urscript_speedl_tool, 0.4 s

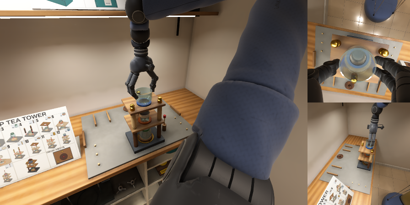R -54 325 619, 0 100 0, -83 0 -57, 80, tips 0 -55 176, 15 47 178, -15 46 178. Base. Head -62 32. Camera 1484, 0 53 85, 100 0 0

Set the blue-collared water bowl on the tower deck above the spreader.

speedl(in_tool([-0.001, -0.002, -0.055, 0.00, 0.00, 0.00]), a=5)
rq_move(94)
set_thumb([0.000, -0.023, 0.000])
set_index([0.000, 0.035, 0.000])
set_middle([0.000, 0.034, 0.000])
set_base([0.000, 0.000, 0.000])
set_head([0.00, 0.00])
